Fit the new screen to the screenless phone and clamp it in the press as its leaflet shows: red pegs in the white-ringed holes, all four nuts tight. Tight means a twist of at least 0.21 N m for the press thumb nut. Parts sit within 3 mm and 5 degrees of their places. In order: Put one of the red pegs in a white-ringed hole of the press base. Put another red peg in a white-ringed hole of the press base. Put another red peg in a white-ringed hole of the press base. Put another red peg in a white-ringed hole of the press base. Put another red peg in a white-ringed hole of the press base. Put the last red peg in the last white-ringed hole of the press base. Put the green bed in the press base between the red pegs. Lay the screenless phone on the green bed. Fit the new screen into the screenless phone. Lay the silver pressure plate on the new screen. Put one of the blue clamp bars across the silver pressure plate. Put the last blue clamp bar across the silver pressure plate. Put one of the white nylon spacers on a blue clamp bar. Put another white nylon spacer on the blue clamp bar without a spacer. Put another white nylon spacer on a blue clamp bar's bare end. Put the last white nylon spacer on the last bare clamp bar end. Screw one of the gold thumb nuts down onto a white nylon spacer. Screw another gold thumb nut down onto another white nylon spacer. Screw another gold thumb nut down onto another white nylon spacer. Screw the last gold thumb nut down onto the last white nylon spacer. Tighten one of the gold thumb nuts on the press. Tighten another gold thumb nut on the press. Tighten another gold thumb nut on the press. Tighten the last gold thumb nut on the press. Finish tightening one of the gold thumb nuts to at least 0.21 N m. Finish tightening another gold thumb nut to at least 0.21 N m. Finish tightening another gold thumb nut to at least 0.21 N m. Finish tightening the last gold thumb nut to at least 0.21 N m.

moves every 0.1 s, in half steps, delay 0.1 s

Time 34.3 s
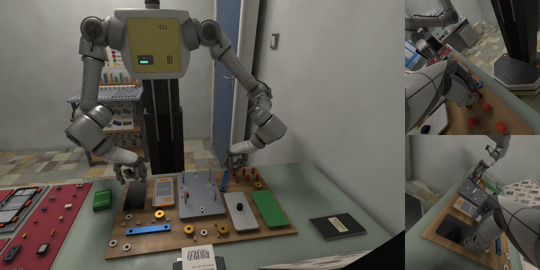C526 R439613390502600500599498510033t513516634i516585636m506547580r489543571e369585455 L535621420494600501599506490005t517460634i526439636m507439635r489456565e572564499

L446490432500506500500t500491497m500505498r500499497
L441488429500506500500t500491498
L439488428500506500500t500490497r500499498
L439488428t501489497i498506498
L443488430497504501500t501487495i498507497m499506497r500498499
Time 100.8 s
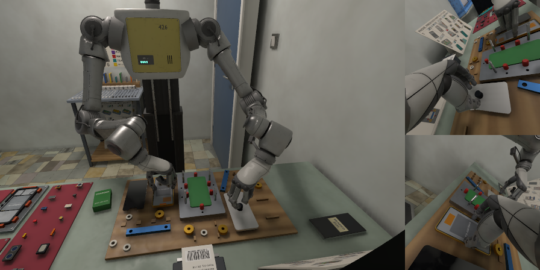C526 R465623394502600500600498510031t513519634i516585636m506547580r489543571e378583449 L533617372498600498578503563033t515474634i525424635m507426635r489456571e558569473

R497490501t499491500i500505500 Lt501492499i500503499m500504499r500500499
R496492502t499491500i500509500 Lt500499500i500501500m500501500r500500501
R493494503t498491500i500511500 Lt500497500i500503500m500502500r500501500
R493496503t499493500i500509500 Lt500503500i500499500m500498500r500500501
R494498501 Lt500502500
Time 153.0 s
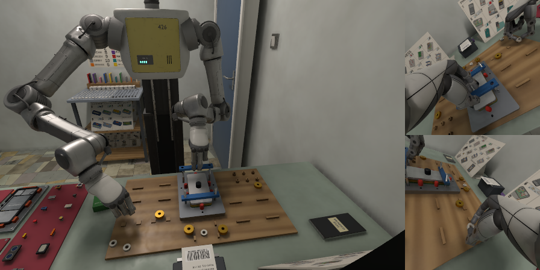C526 R441623364516598512581494441003t517537623i518566624m507548571r489545563e344553422 L495608406500600497484503599015t515468635i526437636m507436635r489454560e523590507

Lt500483495
Lt500483495
Lt500483495
Lt499483495
L502500501t499483495
L502500497501498503500t499483495
L503500495502498504500t499483495
Lt499483495
L502500501t499483495
L501502503t499483495
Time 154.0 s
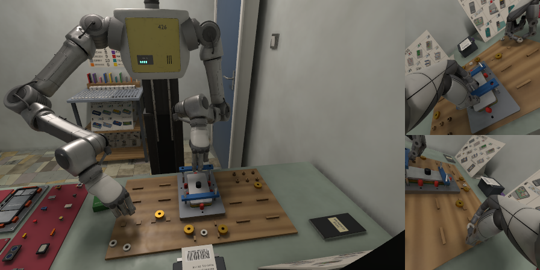C526 R441623364516598512581494441003t517537623i518566624m507548571r489545563e344553422 L495608405499600499483501599015t515468635i526437636m507436635r489454560e523590506

L499504502t499483495
L499506502t499483495
L501504503t499483495
Rt500505498m500500501 L501504503t499483495
Lt499483495
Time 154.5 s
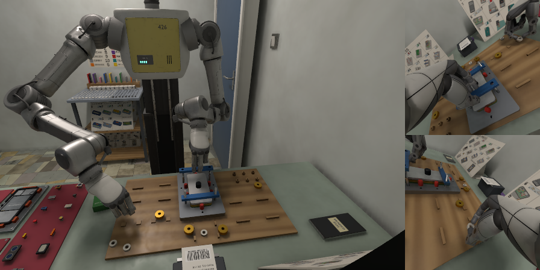C526 R441623364516598512581494441003t517537623i518566624m507548571r489545563e344553422 L495610405499600499483501599015t515468635i526437636m507436635r489454560e523590507

Rt500505498 Lt499483495
Rt500505499 Lt499483495
Rt500505499 Lt499483495
Rt500505499 Lt499483495
Rt499504498 L502504501t499483495
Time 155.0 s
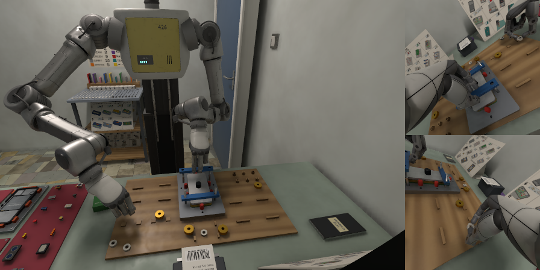C526 R441623364516598512581494441003t517537623i518566624m507548571r489545563e344553422 L495610405499600498483501599015t515468635i526437636m507436635r489454560e523590507

Rt499504498 L502512501t499483495
Rt499504498 L501520503t499483495
Rt499505499 L501530503t499483495
Rt499505499 L501528503t499483495
Rt499505499 L501518503t499483495
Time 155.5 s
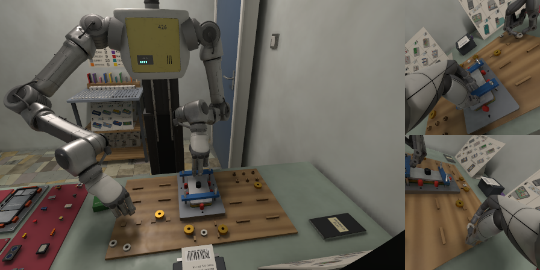C526 R441623364516598512581494441003t517537623i518566624m507548571r489545563e344553422 L495614405499600499483501599015t515468635i526437636m507436635r489454560e523590509

Rt499504498 L499508502t499483495
Rt499504498 L499504502t499483495
Rt499504498 L501502503t499491498i499504499m500503499
Rt499505498 Lt500499500i500501500m500501500
Rt499505498 Lt500501500i500499500m500499500
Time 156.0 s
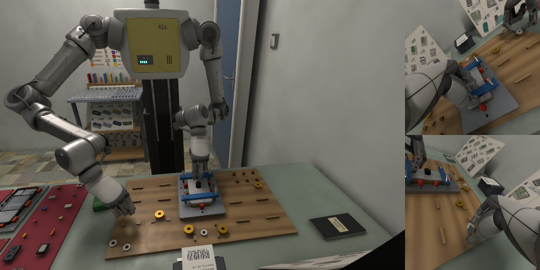C526 R441623364516598512581494441003t517537623i518566624m507548571r489545563e344553422 L495618405499600498483501599016t515468635i526437636m507436636r489454560e523590510

Rt499505499
Rt499504499 Lt500500499i500499500m500499500
Rt499504498 Lt500501500i500499500m500499500
Rt499505498 Lt499504500i500495500m500495500r500500501
Rt499505498 Lt499505499i500492499m500492499r500502505
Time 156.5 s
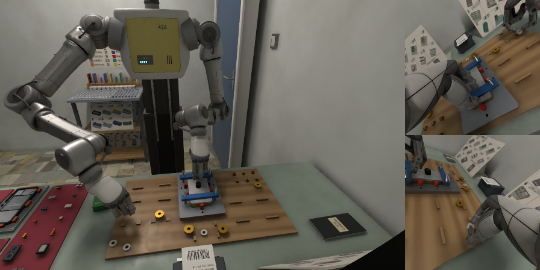C526 R441623364516598512581494441003t517537623i518566624m507548572r489545563e344553422 L495618405499600498483501599020t515470635i526435636m507435636r489454560e523590510

Rt499505499 Lt500502499r500501506
Rt499504499 Lt500499500m500497500r500501506
Rt499505498 Lt500497500r500501506
Rt499505498
Rt499505498 Lr500501503
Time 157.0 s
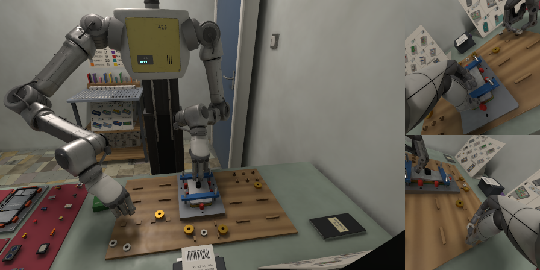C526 R441623364516598512581494441003t517537623i518566624m507548572r489545563e344553422 L495618405499600498483501599029t515473635i526427635m507427635r489456568e523590510

Rt499504498
Rt499504498 Lr500500501
Rt499504499
Rt499505499 L500488500
Rt499505499 L500470500
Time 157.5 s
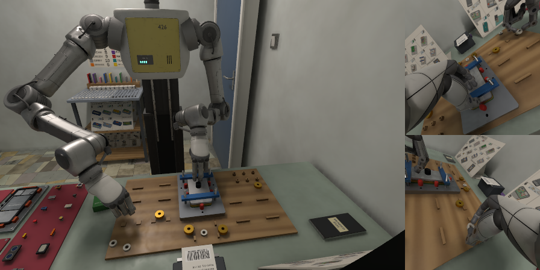C526 R441623364516598512581494441003t517537622i518566624m507548572r489545563e344553422 L495618405499600498483501599028t515472634i526427635m507427635r489457571e523590510

R507496507500498500500t499505498 L502462485499506502500
R520490520500496500500t499504498 L507468455500514504500
R538484536500494500500t499504498 L514482426500520507500
R554478553500490500500t499504498 L516494411499524509500e549480415
R565472562500488500500t498505499 L518500405496526510500
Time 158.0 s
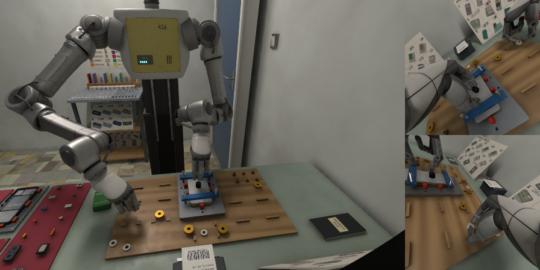C526 R445621367516598513582494443003t517537622i518565624m507548572r489545563e345554422 L496611396496600499492501600028t515472634i526427635m507428635r489456571e527589499

R568470567500488500500t498506499i501494497m500500499r500501500 L519502403496528510500
R569470570500486500500t499506498i502493496r500501499 L518502405498528511500
R567470569500486500500t499507497i502492496m500500498r500501498 L516502404497526512500
R569470567500486500500t499509496m500501498 L516504404495526511500
R568472567502488501500t499510496i501491496m500501498r500501498 L517504402495526511500
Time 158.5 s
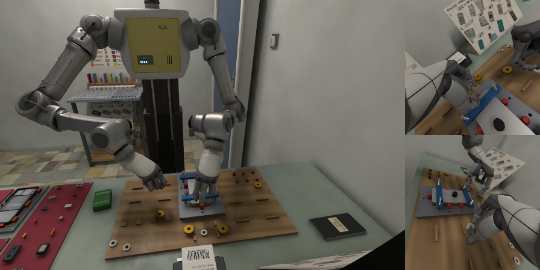C526 R463614385514598514588494453003t517537623i519565624m507548570r489546562e352558422 L500612370487599500517502599028t515471634i526427635m507428635r489456571e538581476

R567470566500488500500t499510496 L516512415496524510500
R564472567500486500500t499510497m500500499 L512528437496518507500
R552482557501488498500t499510497e541504488 L506538464498510503500
R532498535501494498500t499510497 L503538488
R515508517t499510496 L500530500497500501500
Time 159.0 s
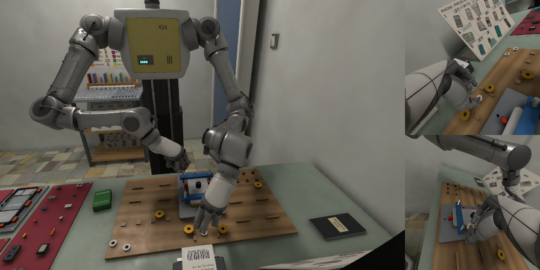C526 R480608401512598516593494464004t517537623i519565624m507549568r489547561e364562421 L503618350480598502535505594028t515471634i526427635m507428635r489456571e542571458

R505508508500498500500t499507497i501493497 L498518503
R500502504t499505498i501496498 L497506501
R499500502t499505498m500499502r500499501
Rt499505498r500499502
Rt499505498m500499502
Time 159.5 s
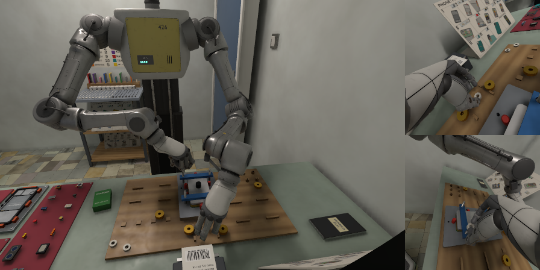C526 R482609403512598516593494465003t517537623i519565624m507548568r489546561e366563421 L503623350480598501535506594028t515471634i526427635m507428635r489456571e540571458

Rt499505498
Rt499505498m500500501r500500501
Rt499505498
Rt499505498
Rt499505498
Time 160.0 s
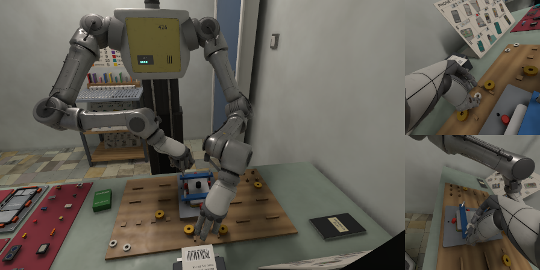C526 R482609403512598516593494465003t517537623i519566624m507548571r489546563e366563421 L503623350480598501535506594028t515471634i526427635m507428635r489456571e540571458

Rt499505498 L499492502
Rt499505498 L501484503
Rt499505498 L501482503
Rt499505499 L499488502
Rt499505499
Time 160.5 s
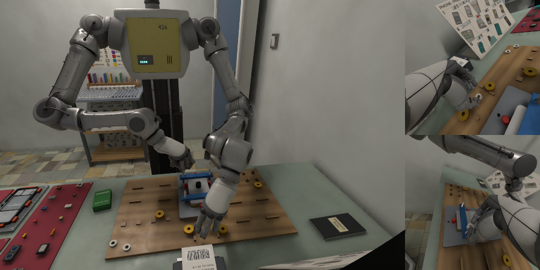C526 R482609403512598516593494465003t517537622i519566624m507548571r489546563e366563421 L504621350480598501535506594028t515471634i526427635m507428635r489456571e541571459

Rt499505498
Rt499505498
Rt499505498 Lt500501500i500498501
Rt499505498 Lt498509502i498489503m499509494
Rt499505498 Lt496523502i495478503m498521476
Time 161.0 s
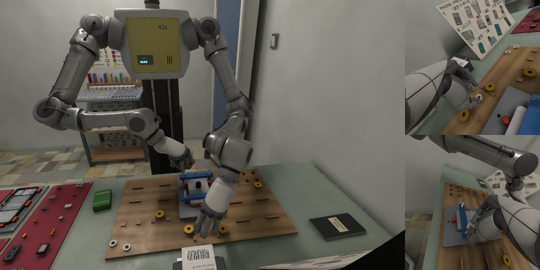C526 R482609403512598516593494465003t517537623i519566624m507548571r489546563e366563421 L504620350480598501535506594028t515472634i526427635m507428635r489456571e541571458

Rt499505498 Lt495531500i495471500m499522459
Rt499505498 Lt496528497i493473496m502513457
Rt499505498 Lt498518496i495483496m502505474
Rt499505498 Lm500503489
Rt499505498 Lm500501494
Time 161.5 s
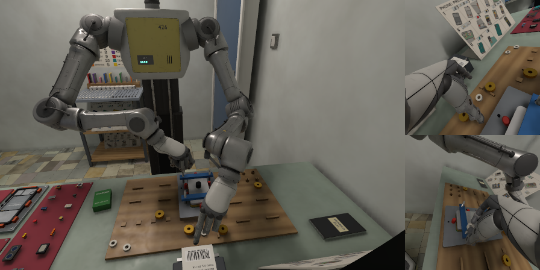C526 R482609403512598516593494465003t517537622i519566624m507548571r489546563e366563421 L504620350480598501535506594070t509507634i518390635m506452586r489456571e541571458

Rt499505498 Lt500501500
Rt499505498 Lt501494501i499503501
R499500502502500501500t499505499 L499500502t501490501i499507501
R499502502t499505499 Lt502487501i500510501
R499504502t499505498 L498500503t502489500i500510500
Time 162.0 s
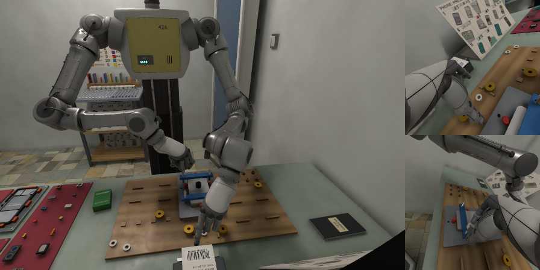C526 R482609403512598516593495465003t517537622i519566624m507548571r489546563e366563421 L504620350480598501535506594066t510504634i516391635m506453580r489456571e541571458

R498506503t499505498 L498500503t502490498i500509500
R498506503t499505498 L499500502t502490494i500510497
R499506502t499505498 L499500502t503490491i500511494
R499506502t499505498 L499500502t503490490i500510490
Rt499505498 L499502502t502490494i500509491
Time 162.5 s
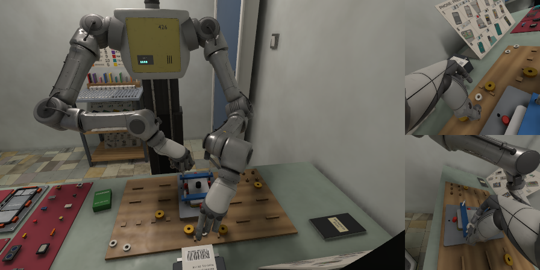C526 R482611403511598517593495465003t517537622i519566624m507548571r489546563e366563421 L504621350480598501535506594039t513486629i516410633m506453580r489456571e541571459

R499500502t499505498 Lt502491497i501509494
Rt499505498 L499500502i501510498
Rt499505498 Li501506500
Rt499505498 L498500503t500498500i500505500
Rt499505498 L498500503t500497500
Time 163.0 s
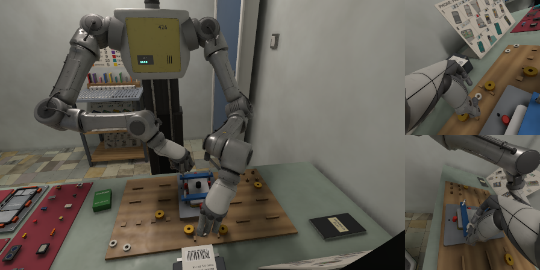C526 R482612403511598517593495465003t517537622i519566624m507548571r489546563e366563421 L504622350480598501535506594020t516475622i517424624m506453580r489456571e541571458

Rt499505499 L499500502t499504500i500504499
Rt498505499 L499500502t500499499i501506498m500500497r500500498
Rt499505498 L499500502t500499500i500501500m501500500r499500500
Rt499505498 L499502502t500494499i500502499m501500500r500500499
Rt499505498 Lt501493499i501504499m500500498r500500498
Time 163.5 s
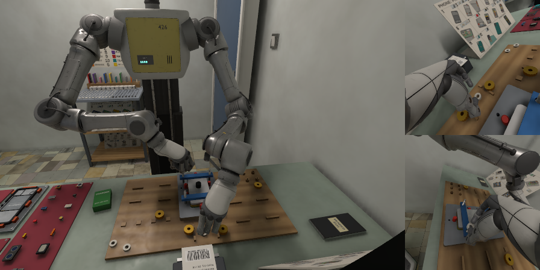C526 R482612403511598517593495465003t517537623i519566624m507548571r489546563e366563421 L503622350480598501535506594017t516474622i518430623m507453578r489456570e541571459

Rt499505498 L499500502t500499500i500498500m499500501r500500501
Rt499505498 L501500503
Rt499505498 L501502503r500500502
Rt499505498
Rt499505498 L498500503
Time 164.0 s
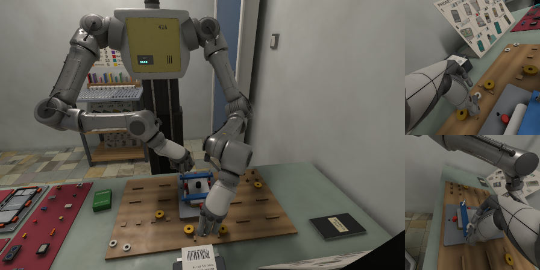C526 R482612403511598517593495465003t517537622i519566624m507548571r489546563e366563421 L504623350480598501535506594015t516471622i518427623m506453580r489456571e540571459

Rt499505498 L498500503
Rt499505498 L499500502
Rt498505498 L499508502
Rt498505499 L499522502
Rt498505499 L499528502
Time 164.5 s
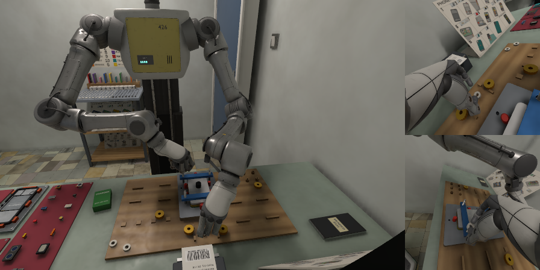C526 R482612403511598517593495465003t517537622i519566624m507548571r489546563e366563421 L504624350480598501535506594015t516471622i518427623m506453580r489456571e540572459

Rt499505498 L499520502
Rt499505498 L499510502
Rt499505498
Rt499505498
Rt499505498 Lt500499500
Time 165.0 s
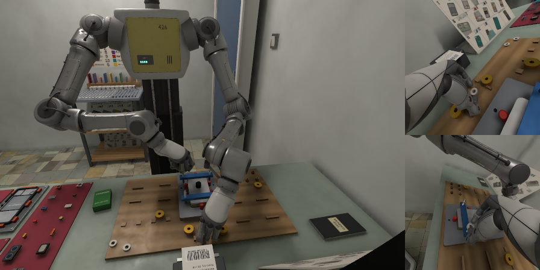C526 R482612403511598517593495465003t517537622i519566624m507548571r489546563e366563421 L503630350480598501535506594015t516471622i518427623m506453580r489456571e539572459

Rt499505498 Lt501495501i500504501
Rt499505498
Rt499505498 Lt501495500i500504500
Rt499505498 Lt501494500i501506500
Rt499505498 Lt501494500
Rt498505498 Lt501495500i501505500
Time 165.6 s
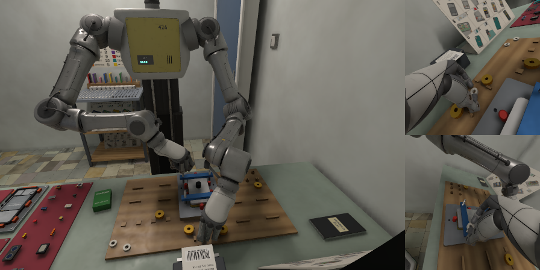C526 R482612403511598517593495465003t517537622i519566624m507548571r489546563e366563421 L503629350480598501535506594007t517465623i518431624m506453580r489456571e539572459

Rt498505498 Lt500498499i500501499
Rt498505498 Lt500495498i500505498m500500499r500500499
Rt498505498 Lt500495498m500500497r500500497
Rt498505499 Lt500495498m500500496
Rt498505499 Li501505498r500500497
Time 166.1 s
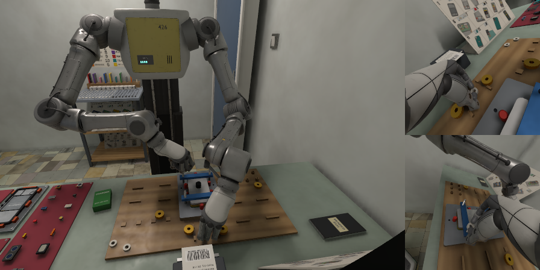C526 R482612403511598517593495465003t517537622i519566624m507548571r489546563e366563421 L503629350480598501535506594003t518462622i518434624m506453578r489456569e539572459

Rt498505498 Lm500500497r500500497
Rt499505498 Lr500499497
Rt499505498 Lt500495498m500499497
Rt499505498 Lr500499498
Rt499505498 Li500504498m500499498
Rt499505498 L499498502t500495499
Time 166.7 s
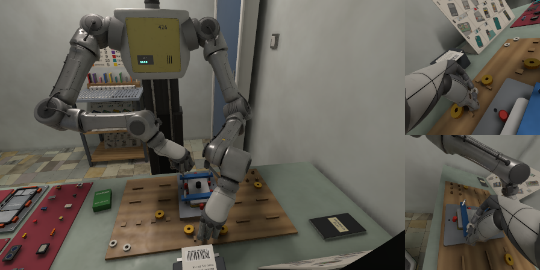C526 R482612403511598517593495465003t517537622i519566624m507548571r489546563e366563421 L504629350480598501535506594003t518462622i519434624m506452573r489455565e539572459

Rt499505498 L499492502m500500499r500500499
Rt499505498 L501476503
Rt498505498 L500460507500502500500i501504499
Rt498505498 L506452528500512500500
Rt498505498 L514452549500524500500t500495498
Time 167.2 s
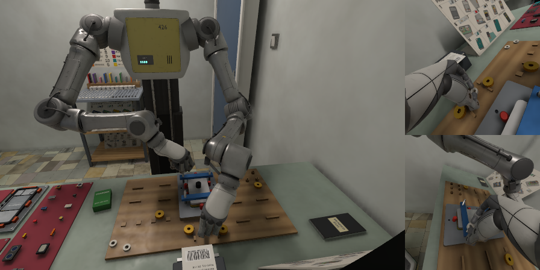C526 R482612403511598517594495465003t517537622i519566624m507548571r489546563e366563421 L504625351480598501535506593003t518462623i518434624m507452572r489455564e540572459

Rt498505498 L520456562502532501500t500495498i501506498m500500499r500499499
Rt498505499 L521460568502536501500t500494498i501507497m500500498r500499498
Rt498505499 L521462571502538501500t500493498m500499497
Rt498505498 L520462572502536501500t500492497i501508496r500499498
Rt499505498 L520460570503536502500t500491497i501509496
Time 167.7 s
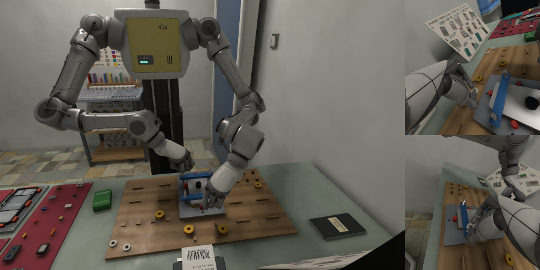C526 R482612403511598517593495465003t517537623i519566624m507548571r489546563e366563421 L509614366482598506559506580003t518462623i519434624m507452570r489454562e556567467

Rt499505498 L519464567503534502500t500491497m500500499
Rt499505498 L513484546503524502500t501491497
Rt499505498 L506504525502512501500t501491497
Rt499505498 L501510510502506501500t501491496
Rt499505498 Lt500494497i501506497
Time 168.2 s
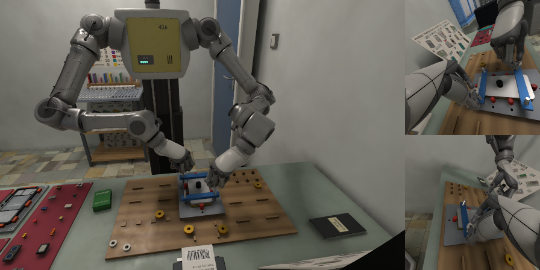C526 R482612403511598517593495465003t517537622i519566624m507548571r489546563e366563421 L513609380483598511576506564003t518462623i518434624m507451568r489453561e566562473

Rt499505498 Lt500496498i501504498
Rt499505498 L498498503t500496498m500500502r500501501
Rt498505498 Lt500496499m500501502r500501502
Rt498505498 Lt500496499m500501502
Rt498505499
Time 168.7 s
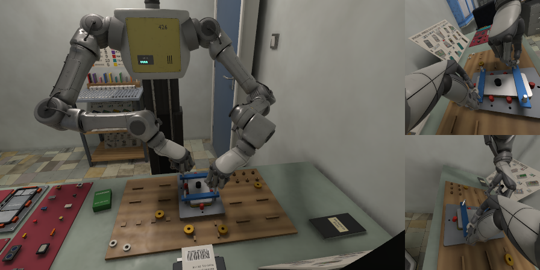C526 R482612403511598517594495465003t517537622i519566624m507548571r489546563e366563421 L513609380483598511577506563003t518462622i519434624m507452570r489454562e566562473

Rt498505499
Rt499505498
Rt499505498
R499500502t499505498 L499498502502500501500
R499506502t499505498 L501500498512500508500
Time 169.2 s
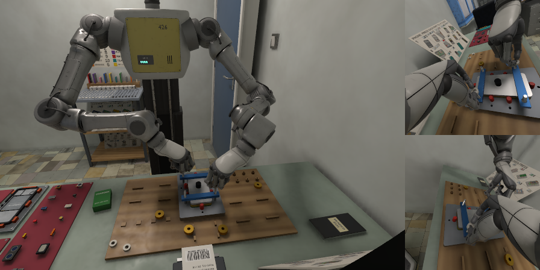C526 R482612403511598517594495465003t517537622i519566624m507548571r489546563e366563421 L513609380483598511577506563003t518462623i519434624m507452570r489454563e566562473

R499514502t499505498 L504502498520502513500
R497520501t499505498 L502500497515502510500t500496498m500500501r500500501
R499520502t499505498 L500500500507500504500t500496498
R498512503t499505498 L499500502t500496498
R498506503t499504499i501496499 L498502503t499496499
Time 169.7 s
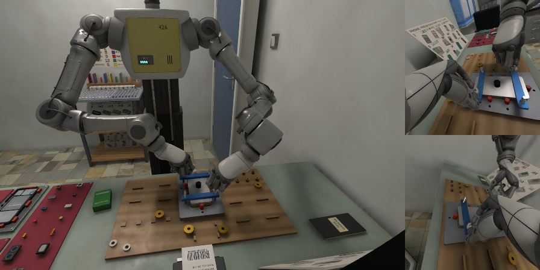C526 R482616403511598517594495465003t517537622i519566624m507548571r489546563e367565423 L514610380476595522577505563003t518462622i519434624m507452571r489454563e565560468

Rt499501500i500499500 L499504502t499496499
Rt500499500i500501500 L499506502t499496499
L499506502
Rt500498500i500502500 Lt499496499
Rt499495500i499504500m500499504r500499503 L499500502t499496499
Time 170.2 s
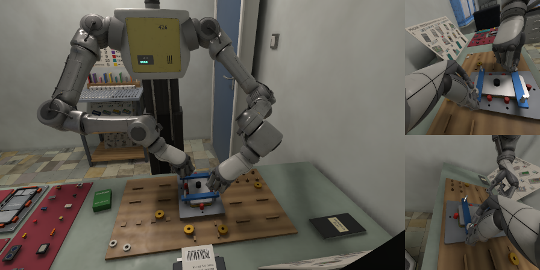C526 R482617403511598517594495465004t517537622i519566624m507548571r489546563e367565423 L514612380476595522577504563003t518462622i519434624m507452571r489454563e565561468

R497498501t500498500i500501500m500500506r500499505 Lt499496498
R489494491t499496500i499504500m500500506r500499506 L497498501t499496498
R478492474t499495500i499505500m500500505r500499505 Lt499496498
R461498446i499504500r500499503 Lt499496499
R446506425m500500502 Lt499496499
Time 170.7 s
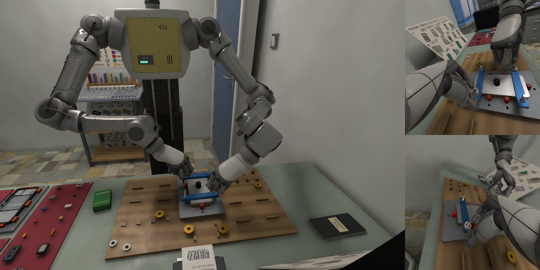C526 R480616401511598517593495465011t517532622i518571624m507547578r489544569e365563422 L514612380476595522577505564003t518462622i519434624m507452571r489454563e565561468

R438508415m500500501 Lt499496499
R438508415 Lt499496499
R438508415498502499500r500500501 Lt499496499
R437508412 Lt499496498
R436510414 Lt499496498
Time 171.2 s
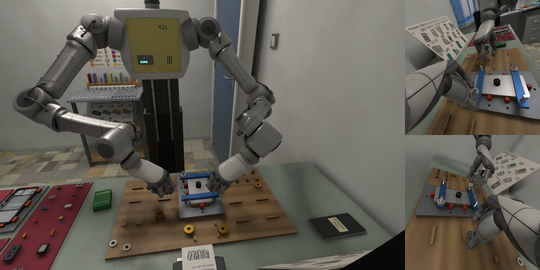C526 R465619379512598516593495465015t516529622i517573624m507547580r489544571e357552414 L514612380476595522577504564003t518462623i519434624m507452571r489454563e565561468

R438508415 Lt499496498
R438508415 Lt499496499
R439508414 Lt499496499
R439510416 Lt499496499
R443506421 Lt499496499
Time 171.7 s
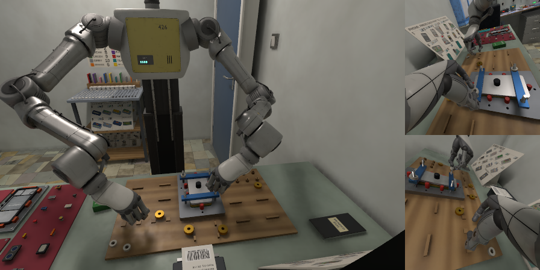C526 R449622355512598516593494464015t516529622i517573624m507547580r489544572e356542408 L513612380477595522577504564003t518462622i519434624m507452571r489454563e565561468

R457506442 Lt499496499
R470502462 Lt499496498
R484500480 Lt499496498
R492498490 Lt499496498
Lt499496499
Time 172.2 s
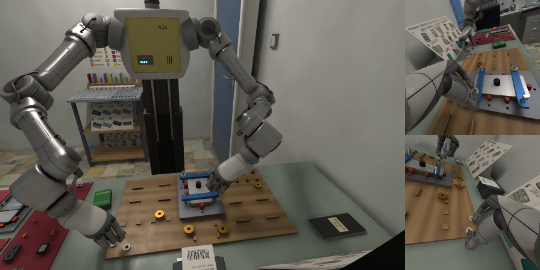C526 R439623341512598516593494464015t516529622i517573624m507547580r489544572e361541405 L513612380477595522577504564003t518462622i519434624m507452571r489454563e565561468

Lt499496499
Lt499496499
Lt499496499
Lt499496499
Lt499496498
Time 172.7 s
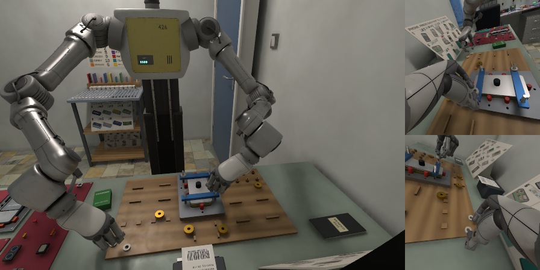C526 R438624340512598516593494464015t516529622i517573624m507547580r489544572e362541405 L514612380476595522577504564003t518462623i519434624m507452571r489454563e565561468

Lt499496498
Lt499496498
R498500503 L499500502t499496499
R498506503 L499508502t499496499
R501514503 L499514502t499496499
